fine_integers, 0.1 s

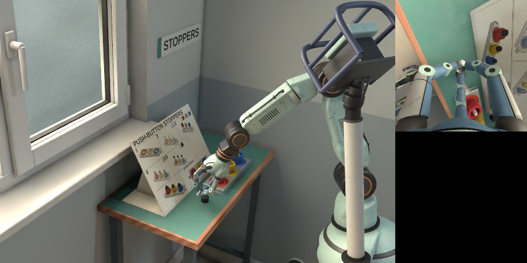R 431 245 84, 36 20 -91, 74 -66 15, 17, tips 0 -17 146, 14 8 146, -14 8 146. Base. Camera -207 1464 997, 43 -78 -44, -86 -50 5
43137,24460,8354,-27595,-12902,-6513,1716,0,-1734,14562,1431,815,14607,-1382,793,14596,0,0,0

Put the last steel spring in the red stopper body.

43793,19599,9388,-28005,-13102,-6480,269,0,-985,14234,438,274,14103,-398,260,14098,1,17,0
